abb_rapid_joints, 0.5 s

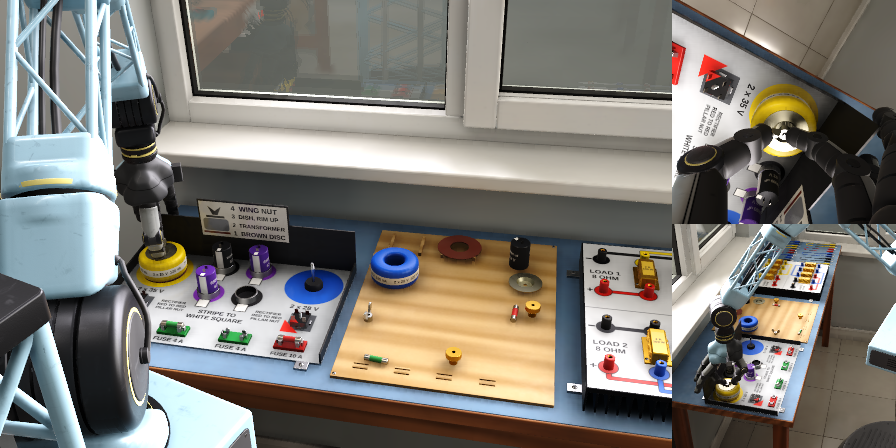R joints -35 43 3 102 -4 34 1, 599 412 65, 2 1 -100, 76 65 2, 13, tips 0 -24 176, 30 103 172, 0 12 175, -30 102 173. Torso joints 505. Base. Camera -294 -512 841, 73 44 -52, 49 -87 -4
MoveAbsJ [-34.9,43.1,3.3,101.9,-4.3,34.0,0.6], vmax, fine, tool0;
g_MoveTo 12.7;
Set_thumb [0.0,-24.3,175.7];
Set_index [30.3,102.6,172.1];
Set_middle [0.0,11.7,175.2];
Set_ring [-30.3,102.5,173.3];
Set_torso [504.8];
Set_base [0.0,0.0,0.0];

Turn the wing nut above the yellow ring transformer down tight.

MoveAbsJ [-35.3,42.9,2.2,102.1,-2.6,33.1,4.2], vmax, fine, tool0;
g_MoveTo 0.0;
Set_thumb [0.0,6.3,161.7];
Set_index [30.3,95.2,175.9];
Set_middle [0.0,-22.7,154.2];
Set_ring [-30.3,100.7,174.2];
